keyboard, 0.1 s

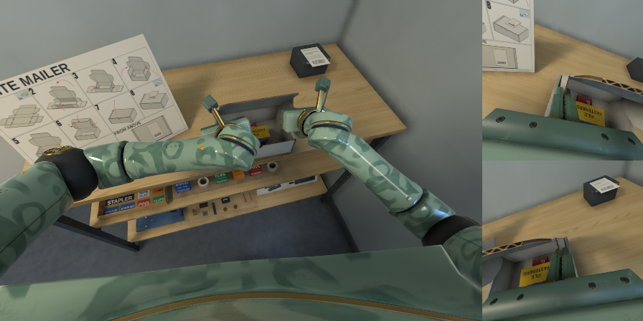R 141 450 436, -17 55 82, 98 4 17, 2. L -56 451 388, -22 57 79, 95 -7 32, 2. Base. Camera 1407, 0 86 51, 100 0 0

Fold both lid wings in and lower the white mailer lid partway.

R> d2 f7 s3 i4 q1 x2 L> f7 s4 i4 e1 j1 x2
